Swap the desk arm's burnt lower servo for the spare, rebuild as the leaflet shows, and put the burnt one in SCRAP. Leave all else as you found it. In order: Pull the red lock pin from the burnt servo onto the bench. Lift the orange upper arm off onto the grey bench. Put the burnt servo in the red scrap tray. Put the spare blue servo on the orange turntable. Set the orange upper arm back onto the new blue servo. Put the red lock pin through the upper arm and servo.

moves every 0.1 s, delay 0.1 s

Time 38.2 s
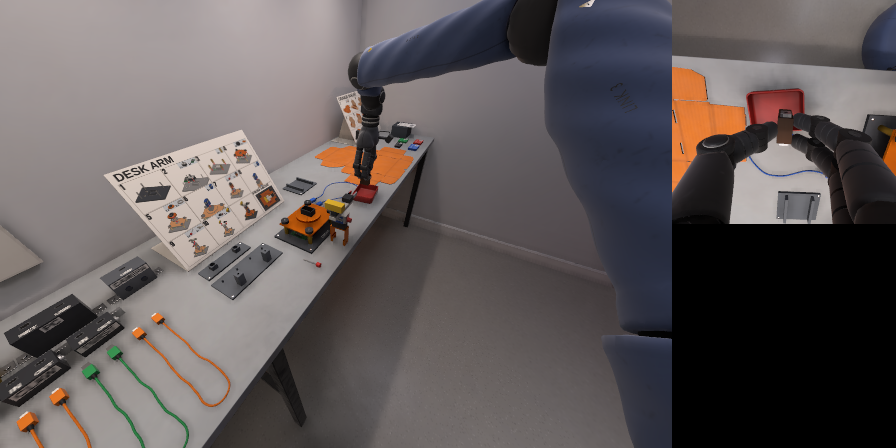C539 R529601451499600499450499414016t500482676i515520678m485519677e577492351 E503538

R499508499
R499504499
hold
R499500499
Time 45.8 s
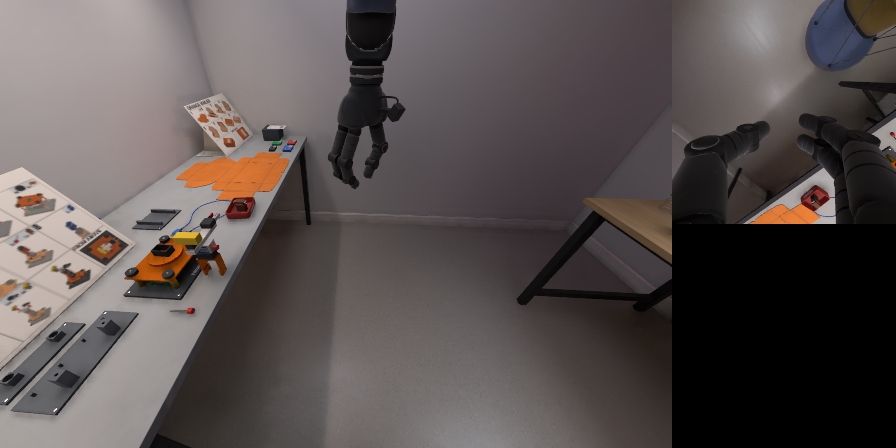C538 R513559368500600500423500436036t500470676i515528678m485528678e608454310 E503538

B514484427
B514483425
B515483423
B515482421
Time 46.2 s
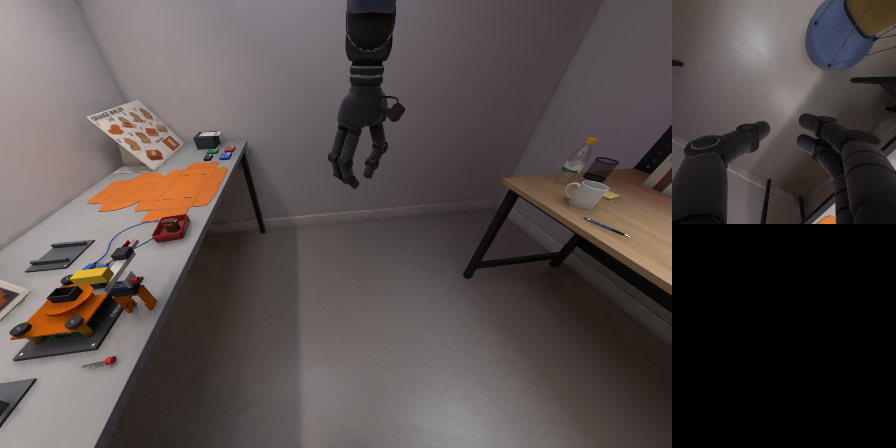C538 R513559368500600500423500436036t500470676i515529678m485528678e612454307 E503538

B515482420
B515482418
B515482417
B516481415
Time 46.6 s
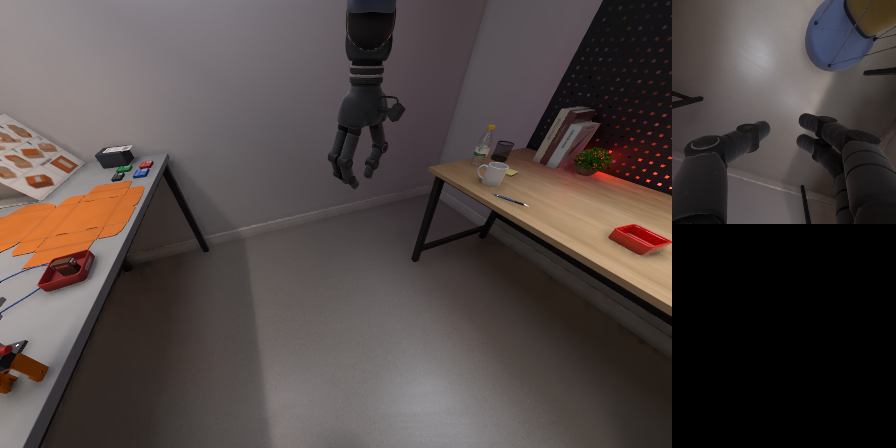C538 R513559368500600500423500436036t500470676i515529678m485528678e608454310 E503538

B516481414
B516480412
B516480413
B516480412
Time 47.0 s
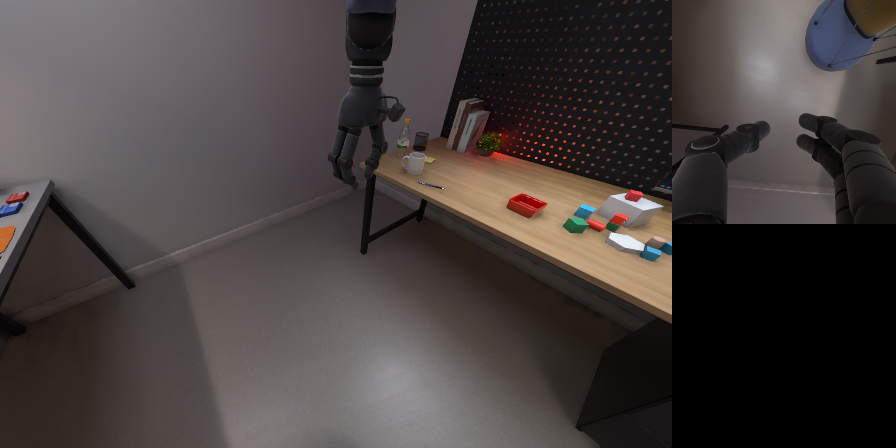C538 R513559368500600500423500436036t500470676i515528678m485528678e608454310 E503538

B516481412
B517480411
B517480411
B516481412
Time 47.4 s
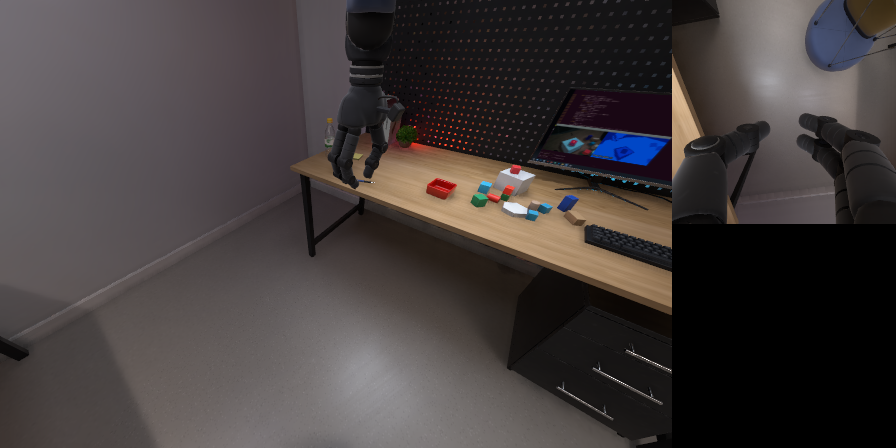C538 R513559368500600500423500436036t500470676i515529678m485528678e613454307 E503538

B516480411
B516480413
B516481414
B516481414
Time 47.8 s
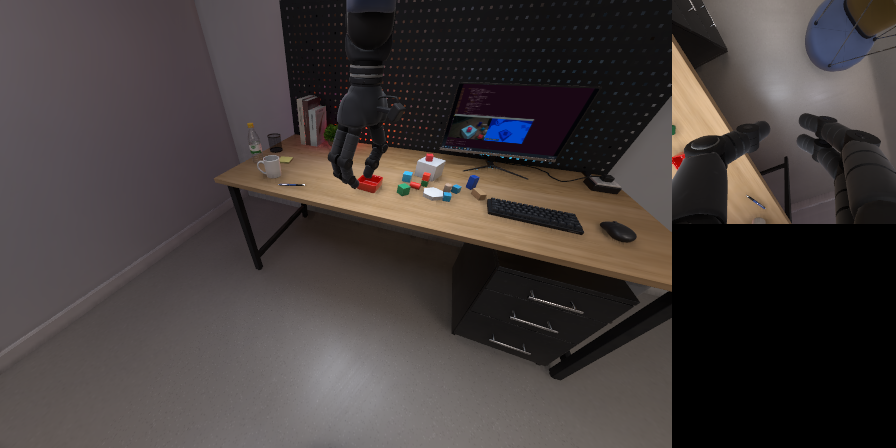C538 R513559368500600500423500436036t500470676i515528678m485528678e608454310 E503538

B515481416
B515482418
B515482420
B515482421
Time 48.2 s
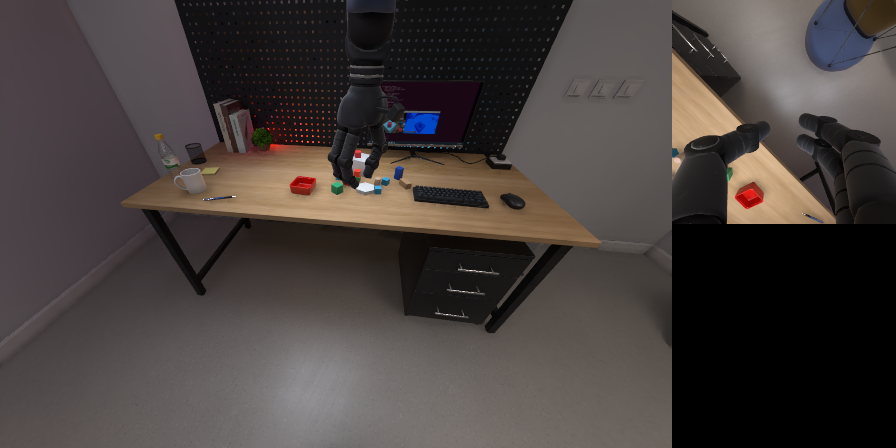C538 R513559368500600500423500436036t500470676i515529678m485528678e608454310 E503538

B514483423
B514484425
B514484427
B513484430
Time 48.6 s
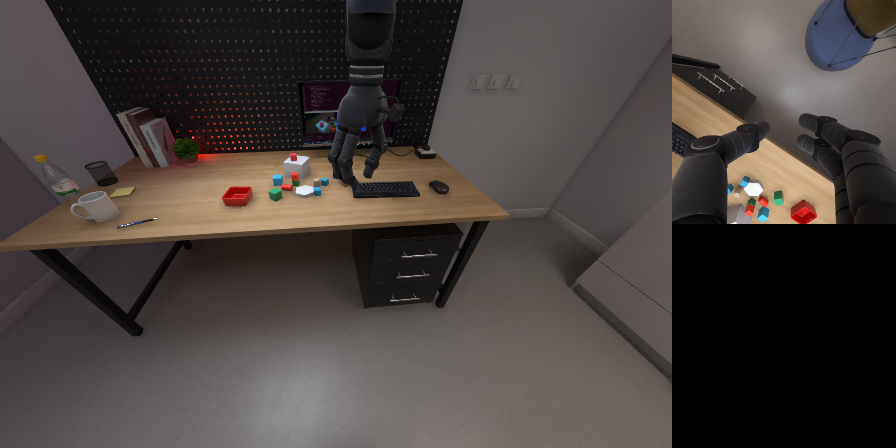C538 R513559368500600500423500436036t500470676i515529678m485528678e608454310 E503538

B512485432
B512486435
B512487438
B511487441
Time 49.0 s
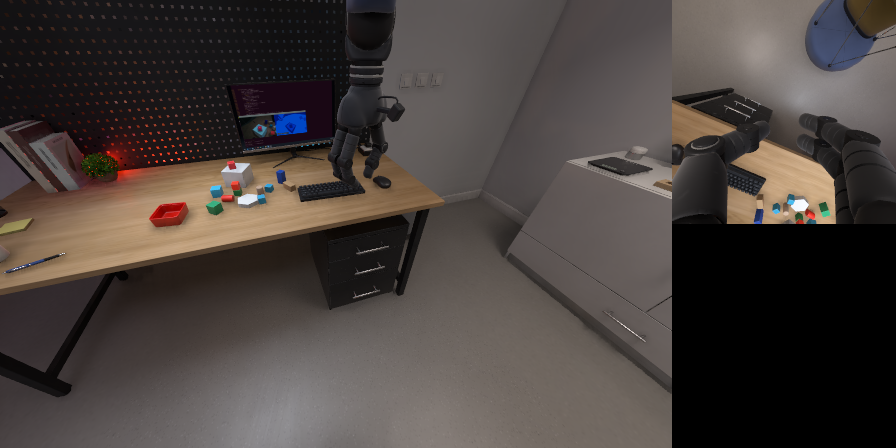C538 R513559368500600500423500436036t500470676i515528678m485528678e611454308 E503538

B511488444
B510489448
B509489451
B509490454
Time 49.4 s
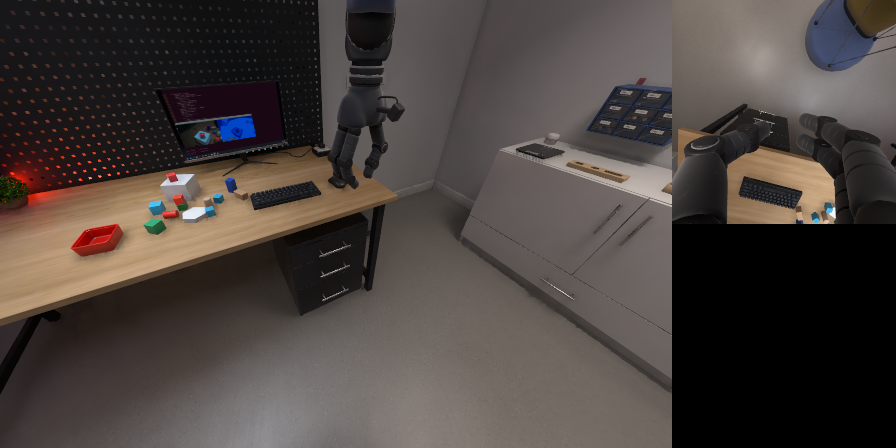C538 R513559368500600500423500436036t500470676i515528678m485528678e608454310 E503538

B508491458
B507492462
B507493466
B506494470
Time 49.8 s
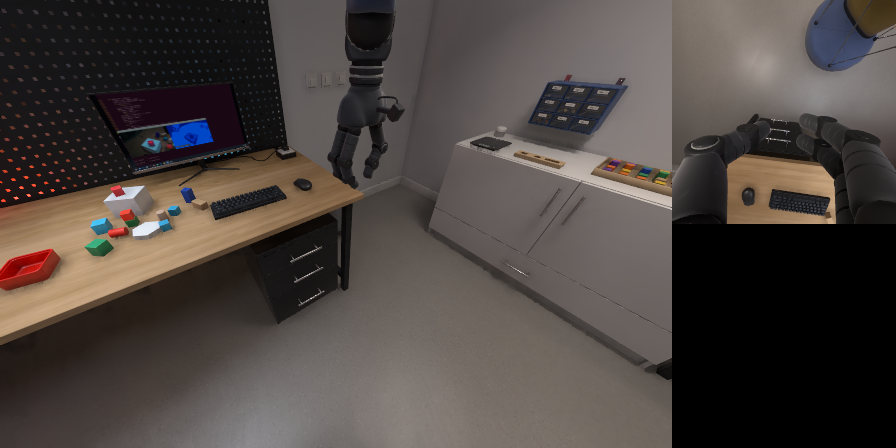C538 R513559368500600500423500436036t500470676i515528678m485528678e610454309 E503538

B505494473
B505495477
B504496482
B503497486
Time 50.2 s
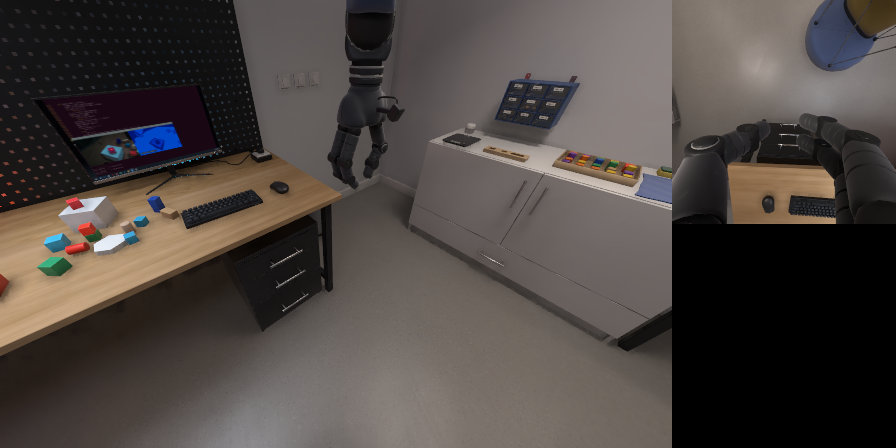C538 R513559368500600500423500436036t500470676i515528678m485528678e609454309 E503538

B502498490
B501499494
hold
hold
